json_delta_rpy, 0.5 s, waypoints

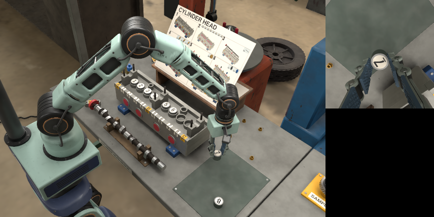R 476 -317 141, 1 0 -100, -89 45 -1, 34. Base. Camera -175 -737 1120, 47 53 -71, 75 -66 0

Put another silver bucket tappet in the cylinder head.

{"arm": {"position": {"x": 10.2, "y": 113.6, "z": 115.1}, "rotation": {"roll": 0.0, "pitch": 0.3, "yaw": 6.3}, "grip": 0.00}}
